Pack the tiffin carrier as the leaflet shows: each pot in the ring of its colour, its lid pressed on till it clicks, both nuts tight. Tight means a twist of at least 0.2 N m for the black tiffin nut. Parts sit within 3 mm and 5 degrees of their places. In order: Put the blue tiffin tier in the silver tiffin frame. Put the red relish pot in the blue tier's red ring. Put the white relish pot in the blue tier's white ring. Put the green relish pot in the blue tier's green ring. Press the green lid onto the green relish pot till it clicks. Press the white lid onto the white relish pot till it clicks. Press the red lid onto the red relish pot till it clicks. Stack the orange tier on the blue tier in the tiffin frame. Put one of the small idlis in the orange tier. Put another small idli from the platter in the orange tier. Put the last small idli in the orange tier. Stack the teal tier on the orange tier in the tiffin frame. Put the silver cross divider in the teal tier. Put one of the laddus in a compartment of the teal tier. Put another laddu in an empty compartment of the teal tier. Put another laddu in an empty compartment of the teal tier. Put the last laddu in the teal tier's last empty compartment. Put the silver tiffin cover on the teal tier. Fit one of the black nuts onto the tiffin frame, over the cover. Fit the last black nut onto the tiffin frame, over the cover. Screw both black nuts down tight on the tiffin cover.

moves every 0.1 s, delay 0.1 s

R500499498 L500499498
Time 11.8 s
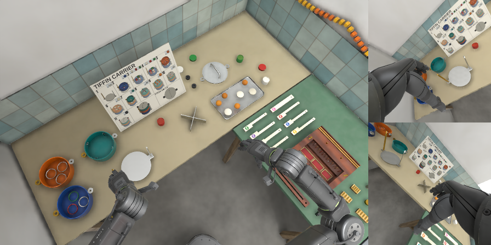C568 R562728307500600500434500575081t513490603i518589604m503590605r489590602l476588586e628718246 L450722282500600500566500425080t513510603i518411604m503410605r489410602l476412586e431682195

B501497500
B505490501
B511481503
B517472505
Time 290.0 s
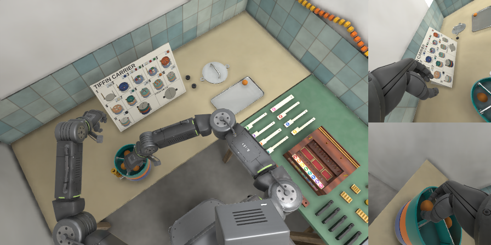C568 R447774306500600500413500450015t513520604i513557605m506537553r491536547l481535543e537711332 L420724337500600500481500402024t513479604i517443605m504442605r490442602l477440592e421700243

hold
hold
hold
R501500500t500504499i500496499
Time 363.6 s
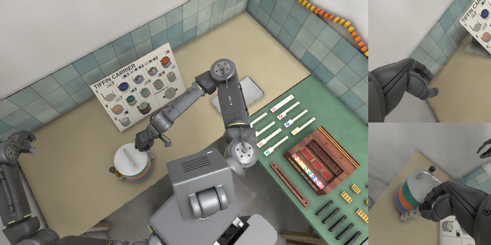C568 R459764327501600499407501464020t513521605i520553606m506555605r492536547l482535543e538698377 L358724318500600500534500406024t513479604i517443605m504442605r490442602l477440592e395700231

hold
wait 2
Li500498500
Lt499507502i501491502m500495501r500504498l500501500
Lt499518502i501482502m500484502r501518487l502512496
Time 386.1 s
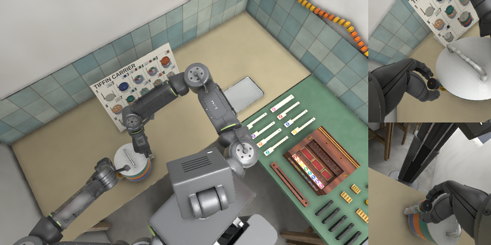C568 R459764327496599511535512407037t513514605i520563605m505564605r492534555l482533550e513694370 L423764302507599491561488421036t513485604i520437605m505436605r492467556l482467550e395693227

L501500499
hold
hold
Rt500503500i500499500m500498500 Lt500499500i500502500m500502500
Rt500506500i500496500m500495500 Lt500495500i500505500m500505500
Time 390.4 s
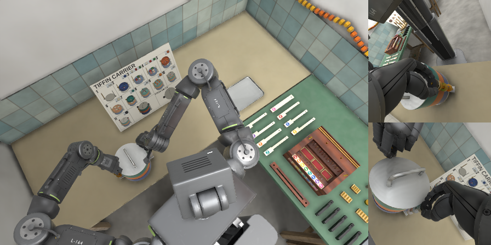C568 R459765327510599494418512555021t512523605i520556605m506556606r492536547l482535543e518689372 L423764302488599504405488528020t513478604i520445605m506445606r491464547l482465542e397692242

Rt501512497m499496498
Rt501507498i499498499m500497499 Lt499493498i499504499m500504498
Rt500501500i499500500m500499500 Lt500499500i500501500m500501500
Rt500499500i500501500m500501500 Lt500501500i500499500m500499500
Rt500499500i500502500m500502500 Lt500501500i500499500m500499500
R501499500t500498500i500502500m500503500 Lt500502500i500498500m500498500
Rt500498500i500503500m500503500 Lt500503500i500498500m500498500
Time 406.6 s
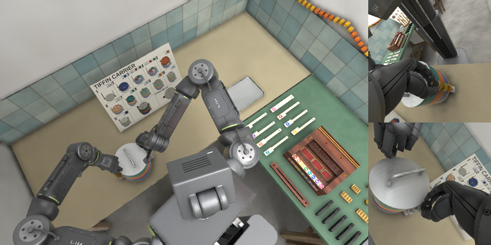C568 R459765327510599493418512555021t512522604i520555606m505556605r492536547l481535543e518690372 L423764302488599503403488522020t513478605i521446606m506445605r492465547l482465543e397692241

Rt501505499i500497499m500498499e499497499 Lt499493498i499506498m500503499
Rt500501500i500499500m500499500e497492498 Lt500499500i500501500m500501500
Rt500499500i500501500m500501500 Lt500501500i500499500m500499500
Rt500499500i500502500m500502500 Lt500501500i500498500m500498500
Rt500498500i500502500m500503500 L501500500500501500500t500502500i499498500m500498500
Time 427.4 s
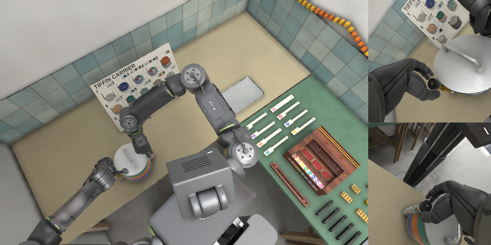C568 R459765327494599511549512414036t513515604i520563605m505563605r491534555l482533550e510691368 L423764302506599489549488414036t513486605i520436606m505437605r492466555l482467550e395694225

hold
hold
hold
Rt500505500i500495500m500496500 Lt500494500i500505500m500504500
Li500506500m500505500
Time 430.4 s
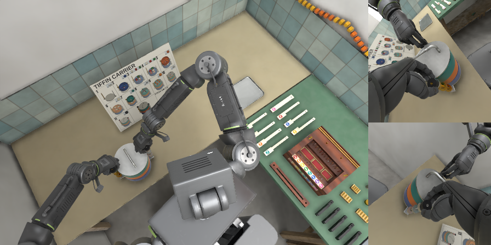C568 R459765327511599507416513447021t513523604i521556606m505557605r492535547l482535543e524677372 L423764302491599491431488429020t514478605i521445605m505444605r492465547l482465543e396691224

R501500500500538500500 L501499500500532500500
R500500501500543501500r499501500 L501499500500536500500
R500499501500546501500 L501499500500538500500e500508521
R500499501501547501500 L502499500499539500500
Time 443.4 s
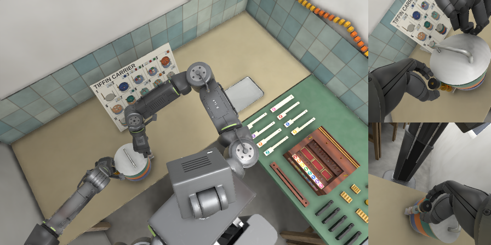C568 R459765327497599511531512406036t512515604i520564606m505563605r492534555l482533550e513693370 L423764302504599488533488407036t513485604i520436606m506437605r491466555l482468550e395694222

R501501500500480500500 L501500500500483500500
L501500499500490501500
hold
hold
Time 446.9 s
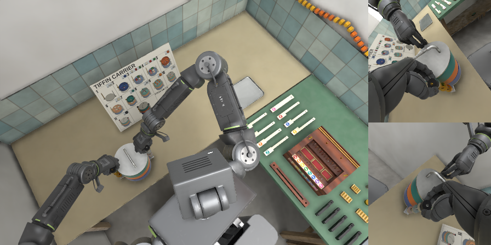C568 R459765327511599507416513448021t512523604i521556606m505557604r491536547l482535543e524676371 L423764302491599492431488429020t514478604i521446606m505445605r492464547l482465543e395691224

R501500501500540500500 L501499500500534500500e500506518
R500499501500544501500 L501499500500537500500
R500499501500547501500 L501499500500539500500
R500499501500547501500 L501499500500540500500
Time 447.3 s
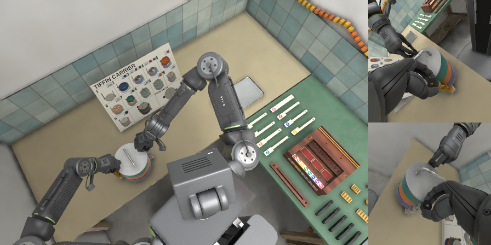C568 R459765327513599502402513489021t512523604i521556605m505557604r491536547l482535543e526684373 L424764302489599495409488459020t514478605i521446606m505445605r492464547l481464542e395694230

R501499501500547501500 L500499500500539500500
R501499501500543501500e481513496 L500499500499536500500e503502525
R501499501501539501500e477505493 L501499500499532501500
R501499501501531501500e477494491 L501499500499526501500e503495521
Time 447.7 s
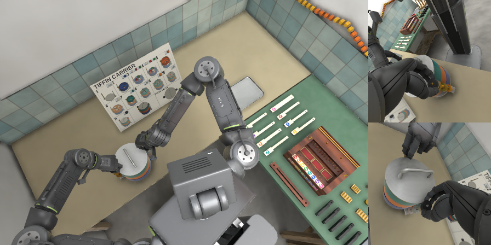C568 R459765327512599495409513539021t512523604i521556605m505556604r491536547l482535543e521689373 L423764302488599500401488501020t514478605i521446606m505445605r492464547l481464542e396695237

R501500501501524500500e478487490 L501500501500520501500e504492518
R501499500500515500500m500497499r500501500 L501499501500513500500t497489497i498508498m501506498
hold
hold
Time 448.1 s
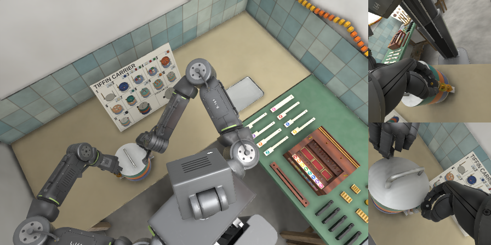C568 R459765327510599493422512561021t512522604i521555605m505556604r491536547l482535543e515686370 L423764302488599503403488522020t513478605i521446606m506445606r492464547l481464542e397693241

L501500501500501501500
hold
hold
Rt502506499i499497499m500498500 L501499501t499493498i499505498m500503499
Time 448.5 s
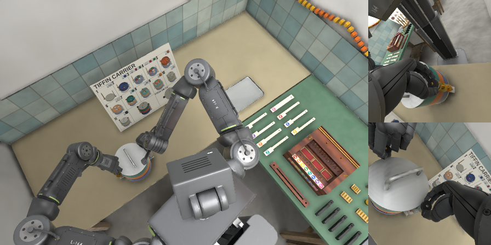C568 R459765327510599493423512562022t511522604i521555605m505557605r491536547l482535543e515686370 L423764302488599503404488524021t514479605i521446606m506444606r492464547l481464542e397693241

Rt500501500i500499500m500499500 Lt500499500i500501500m500501500
Rt500499500i500501500m500501500 Lt500501500i500499500m500499500
Rt500499500i500502500m500502500 Lt500502500i500499500m500499500
Rt500498500i500502500m500502500 Lt499502500i499498500m500498500
R501500500t500498500i500503500m500503500 Lt499502500i499498500m500497500
Rt500495500i500506500m500505500r500499502l500500501 Lt499506500i500491499m500493499r500501502l500501502
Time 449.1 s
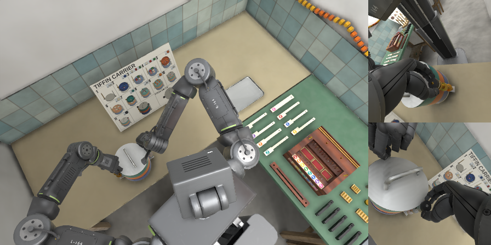C568 R459765327510599492423512562027t511519604i521558605m505559605r491536547l482535543e515686370 L423764302488599503404487524026t513481605i521443606m506442606r492464547l481464542e397693241

Rt501496500r500498503l500499503 Lt499504500i499492499l500501503
Rt501497500i499504500r500498505l501498503 Li499495500m499497500r500502505l501502505
Rr500500504l501499504 Li499499500m499499500r500501504l500501502
R501499499500498500500r500500502l500500503 L501499499500498500500i500501500r500500503l501502503
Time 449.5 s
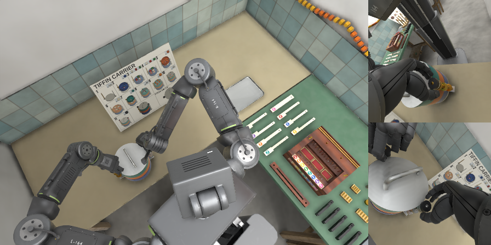C568 R459765327510599492423512562035t512516604i520564605m505563605r492534552l482533547e515686370 L423764302488599503404487524037t513485605i520435606m505436605r492466552l482467547e397693241

R501498499500493500500r500500502l500500503e503495500 L501499499500494500500r500500503
R501498499500485500500 L501498500500487500500r500500502l501501502
R501498500500477500500r500500502 L501498500500480500500e498498489
R501499499500468500500 L501498500500472500500r500500501l500500501
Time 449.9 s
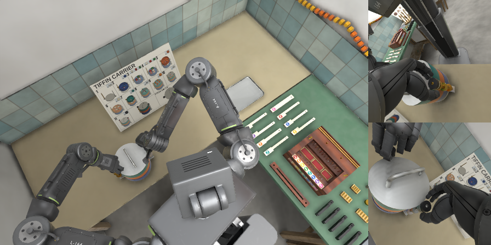C568 R459765327511599494415513551036t512515604i520564605m505563605r492534554l482533549e517684370 L423764302487599502402487512037t512485605i520436606m505436605r492465554l482468549e396693239

R501499500500459500500r500500501 L501499500500464500500e498493481
R501500499500451500500e519485503 L501500500500458500500r500501501l500499501
R502499499500446500500r500499501e518485502 L501499500501453500500
R502498499500443500500e514491502 L501499500501451500500
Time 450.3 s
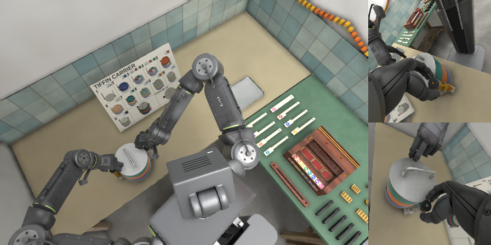C568 R459765327514599500401514503036t512515604i520564605m505563605r492534555l482533550e523680372 L423764302487599496406487469037t512485605i520436606m505436605r492466555l482467550e396690232

R501498499499443501500e514503505 L501499500501451499500
R500498499499447501500e510511505 L501499500501454499500e500491481
R499499499498453502500 L501499500501460499500e500497482
R500499499498457501500 L501499500501463500500e500502484
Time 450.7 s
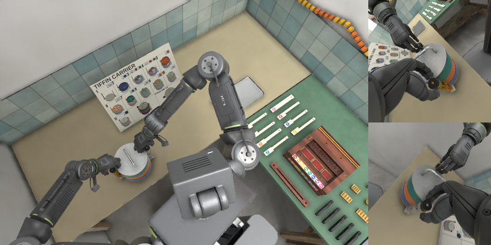C568 R459765327511599508417514446036t512515604i520564605m505563605r492533556l482533550e526681373 L423764302491599491434487426037t512485605i520436606m505436605r492466555l482467550e396687225

R500499499499454501500 L501499499500460500500e500505486
R501499499499448500500 L501499500500455500500
R502499498499443500500 L501499500501451500500
R502499498499441500500 L501499501501449500500
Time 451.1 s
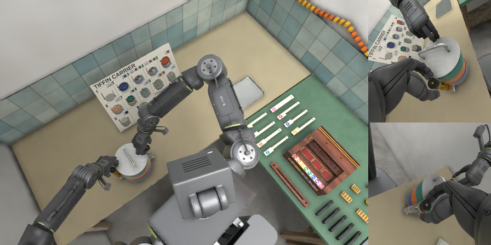C568 R459765327506599512458514410036t512515604i520564605m505563605r492533556l482533550e525689374 L423764302496599487476486404037t512485605i520436606m505436605r492466555l482467550e396688221

R502499499499443500500e475520493 L500499501502451500500
R502500499499448500500e471511490 L500498501502454500500
R502500499499454500500 L500499500502460500500
R501500499500462500500e477500490 L500500500501467500500
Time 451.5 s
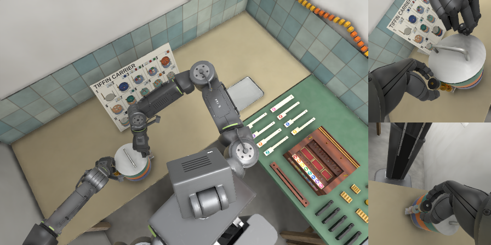C568 R459764327498599512516512402036t512515604i520564605m505563605r492533556l482533550e517694372 L423764302503599488527488405037t512485605i520436606m505436605r492466555l482467550e396691222

R502501499500471500500 L501500500501475500500
R501501500500480500500e484494492 L501500500500482501500
R501500499500488500500
hold
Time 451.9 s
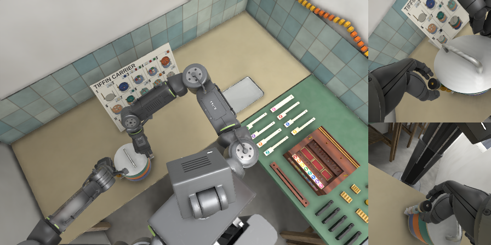C568 R459765327495599511542512410036t512515604i520564605m505563605r492533556l482533550e512693369 L423764302506599489549488414037t512485605i520436606m505436605r492466555l482467550e395693225

hold
hold
hold
Rt500504500i500495500m500496500 Lt500495500i500505500m500504500
Rt500505500 Lt500494500i500506500m500505500
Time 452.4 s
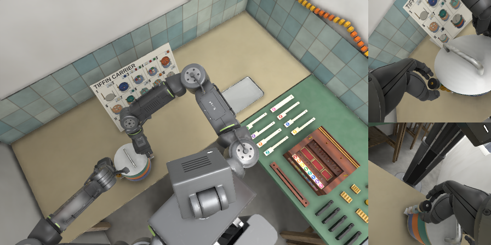C568 R459765327495599511544512411034t512516604i520563606m505562605r492533556l482533550e511693369 L423764302505599489550488414034t513484605i520437606m505437605r492466555l482467550e395693225

Rt500505500i500494500m500496500 Lt500494500i500506500m500505500
Rt500504500i500494500m500496500 Lt500495500i500506500m500505500
Rt500504500i500494500m500496500 Lt500495500i500506500m500505500
Rt500504500i500499500m500496500 Lt500500499m500505500
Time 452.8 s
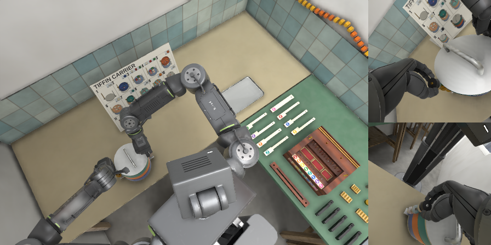C568 R459765327495599511544512411023t512521605i520556606m505557605r492533556l482533550e511693369 L423764302505599489550488414022t513479605i520444606m505443606r492466555l482467550e395693225

Rt500502500i500497499m500499500 Lt500497499i499503499m500501499
Rt501506498i499495498m500498499r500500499 Lt501492498i499505498m500502498r500500499l500500499
Rt501510497i499493498m500496498r500500497l500500498 Lt501487497i499506498m500504498r500500497l500500498
Rl501500498 Lt501487497i499507498
R501500500500502500500t501510498i499493499m500495499r500500497l501500498 L501499500500502500500m500505499r500500497l501500498
R501499500500507500500l501500498 L501499500500506500500l501499498
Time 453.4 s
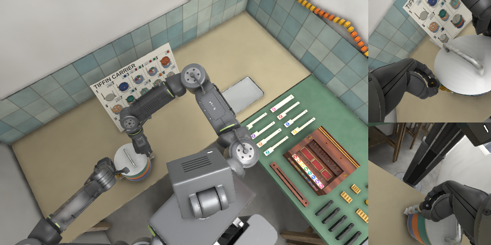C568 R459765327495599511544512411021t513522604i520556605m505556605r492533553l482533548e511693369 L423764302505599489550488414020t513477604i520445606m505444605r492466553l482467548e395693225

R501499500500514500500i499493498r500500498 L501499500500511500500r500500498
R501500500500521500500r500500498l500500498 L502500500500517500500m500505498r500500498l500500498
R501500500500528500500 L502500500500524500500
R501500500500535500500t502511497i499493498m500495498r500500498l500500498e519494508 L502500500500530500500r500500498l500500498
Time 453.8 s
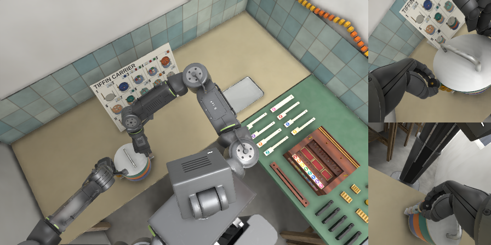C568 R459765327497599512529512405021t512522604i520555605m505556605r492533551l482533546e515693370 L423764302504599488538488408020t513477604i520445606m505444605r492466550l482466546e395693223

R501499500501540501500r500501498 L502499500500534500500
R501499500500544501500l500501499 L502499500500537500500e501486496
R500499500500545501500r500501499l500501499 L502499500500538500500r499499499l500499499
R500499501500546501500e517478503 L502499500501538500500
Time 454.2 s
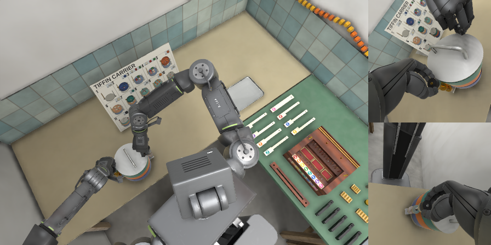C568 R459765327502599513485513402021t512523604i520555605m505556605r492534549l482534544e521689373 L423764302499599487501487401020t513477604i520445605m505444605r492466549l482466544e396689221

R500499501500545501500 L501499500501538500500
R501499501500545501500r499501499l500501499e508475498 L501499500501537500500
R501499500499543501500e508484499 L501499500500536500500r500499499l500499499
R501499500499540501500e508496501 L502499500500534500500
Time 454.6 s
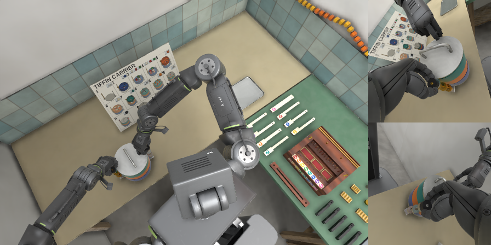C568 R459765327508599511438513422021t512523604i521556605m505556605r492535548l482535543e525681373 L423764302494599489460488409020t513477604i520445605m505444605r491466548l482465544e396687222

R501499500499537500500e508506503 L502499500500532500500
R501499500500535500500 L502500499500531500500
R501500500500536500500 L502499499500531500500
R501500501500540501500 L502499499500533500500
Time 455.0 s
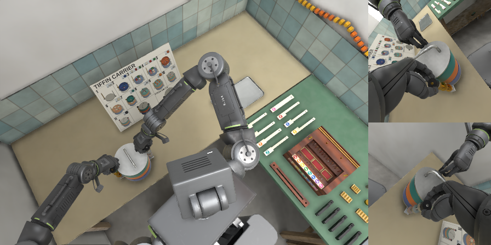C568 R459765327512599506412513454021t512523604i521556605m505556605r491535547l482535543e527683374 L423764302491599491430487429020t513477605i520445606m505444605r491465547l482464543e396690225

R501499501500543501500 L502499500500536500500
R501499501500545501500 L501500500500538500500
R501499501501546501500 L501500499500538500500e501506524
R501499501501545501500e481512495 L502499499500538500500
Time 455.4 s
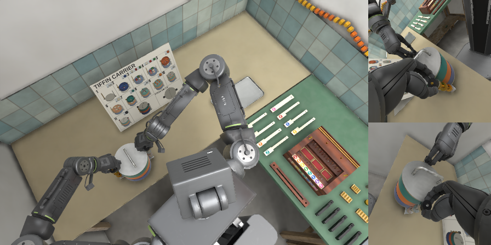C568 R459765327513599500401513499021t512523604i521556605m505556605r491535547l482535543e527690375 L423764302488599496408487463020t513477605i520445606m505444605r491465547l482464543e395693230

R501499501500543501500e479506494 L501499499500536500500
R501499500500539501500e476499492 L501499500500532500500
R501500500500533501500e475491490 L501500500499527500500t499488497r500499500
R501499500501526500500e475482489 L502499500499522500500
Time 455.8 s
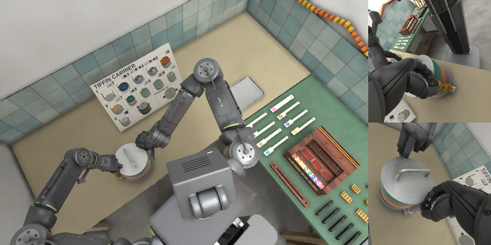C568 R459765327511599494412513545021t513523604i521556605m505556605r491535547l482535543e520691373 L423764302488599501401488501020t514477605i520445606m505444605r491465547l482464543e396694237

R501499500501518500500e480482490 L501499499500516500500
hold
R501499500500505500500
hold
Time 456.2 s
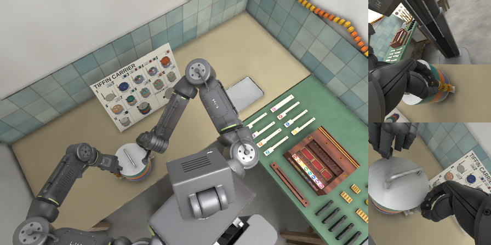C568 R459765327510599493422512562020t512522604i521555605m505556605r491535547l482535543e515686370 L423764302488599503402488518020t513477605i520445606m505444605r492464547l482464543e396694239

hold
Rt503512497i498493498r500501499
Rt503510498i499494499 Lt499490497i499506498m500503499
Rt501504499i499497499m500498499r500501500e499496499 Lt499496499i500503499m500501499
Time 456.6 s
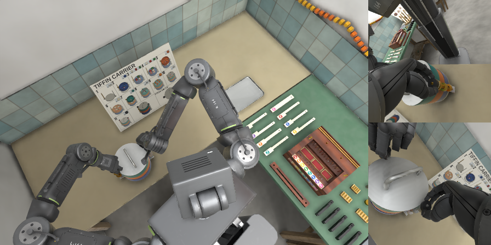C568 R459765327510599493423512562021t512522604i520555605m505556605r491536547l482535543e515686370 L423764302488599503402488518020t513477605i520445606m505444605r492464547l482464543e396694239

Rt499500500i501500500m500501500r500499501 Lt500501500i500499500m500499500
Rt500499500i500501500e497493497 Lt500501500i500499500m500499500
Rt500499500i500502500m500502500 Lt500502500i500498500m500498500
Rt500498500i500503500m500503500 Lt500502500i500498500m500498500
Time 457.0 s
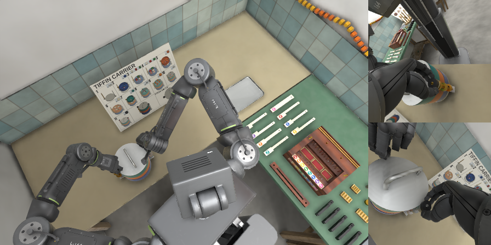C568 R459765327510599493423512562024t512520604i521556606m505557605r491535548l482535543e514684369 L423764302488599503402488518023t513479605i520443606m505443605r492464547l482464543e396694239

Rt500496500i500505500m500505500 Lt500504500i500495500m500496500
Rt500495500i499506500m500505500r500500503l500500502 Lt500505500i500494500m500495500r500501504l500500502
Rm500504500r500499503l500499503 Lr500501503l500501503
Rr500499506l501498505 Lt499502500r500502505l501502505
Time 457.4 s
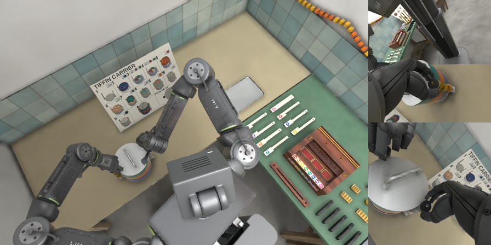C568 R459765327510599493423512562033t512516604i520562606m505562605r491535549l482535544e514684369 L423764302488599503402488518033t513483605i521438606m505438605r492465549l482465544e396694239

Rl500499503 Li499499500r500501504l500501503
R501499500501495501500 L501499500500496500500r500501504
R501499499501490501500r500500502l500500501 L501499500500490499500r500500502l500500501
R501499499501481502500 L501499500500481498500r500500502l500500501
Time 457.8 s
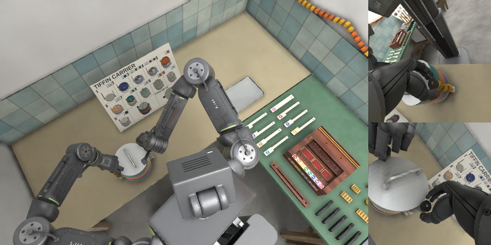C568 R459765327510599493421512561036t512515604i520564606m505564605r492534554l481533547e515684370 L423764302488599502402488516036t512485605i520436606m505437605r492466554l481466548e396694239

R501499499502474503500l500500501 L501499500500474496500l501501502
R502499499502465505500l500500501e523494508 L501500500500465495500
R502500499502457506500 L501500499501457494500
R502500499501453506500l501500501 L500500499502453494500
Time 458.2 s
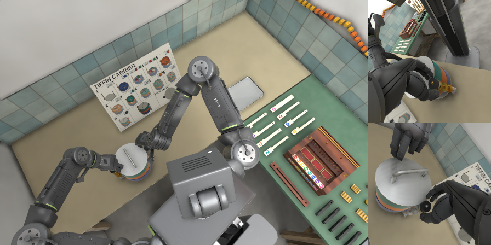C568 R459765327508600498406508534036t512515604i520564606m505564605r492534555l481533549e521682372 L423764302492600499401492485036t512485605i520436606m505437605r492466556l482467550e395695232

R502500499500452507500e531500509 L500500499503452493500e500498464
R502500500499455506500e528504508 L500500499504455494500
R502500500499460506500e520503505 L500500499504461495500
R502500501498469505500e513499503 L501500499504469496500
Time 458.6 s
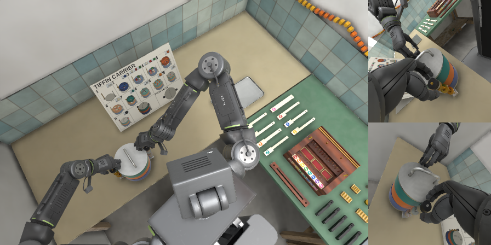C568 R459765327502600501402502482036t512515604i520564606m505564605r492534555l482533549e530682374 L423765302499600499422499437036t512485605i520436606m505437605r492466556l482467550e396694220

R501501500498476504500e504496500 L501500499503477497500
R500501500499485503500 L502501499502485498500
hold
hold
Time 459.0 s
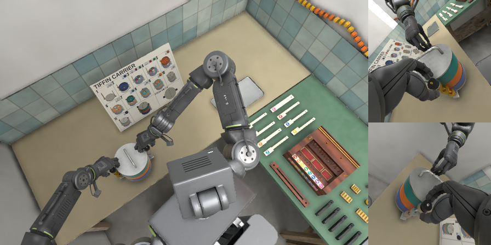C568 R459766327497600499410497457036t512515604i520564606m505564605r492534555l482533549e531681374 L423765302502600503441503420036t512485605i520436606m505437605r492466556l482467550e396693217

L501499500
hold
hold
Rt501505500i500495500m500496500 Lt500495500i500505500m500504500
Rt501510500i500489500m500490500 Lt500489500i500511500m500509500
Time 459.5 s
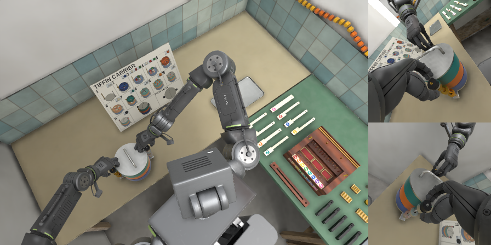C568 R459766327497600499410497456034t512516604i520562606m505563605r492534555l482533549e531681374 L423765302502600503442504419034t512484605i520437606m505438605r492466556l482467550e396693217

Rt500505500i500495500m500496500 Lt500497500i500502500m500501500
Rt500508498i500496499m500497499r500500499 Lt501491498i500504499m500503499r500500499l500500499
Rt501515496i499494498m500495498r500500498l500500498 Lt502484495i499505498m500505498r500500497l500500498
Rt502522493i499490497m500491497r500500497 Lt502478493i499509497m500509497
